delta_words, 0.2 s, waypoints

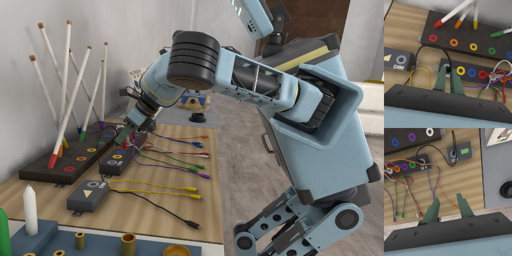R -66 172 1330, -10 100 0, 6 0 100, 42. L -205 300 865, -58 81 5, 9 1 100, 12. Base. Camera 421, 2 27 96, 100 -9 0

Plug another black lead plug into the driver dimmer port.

R right 0 L left 16 down 28 away 3 ccw 1 tipleft 4 close 12 B500500500
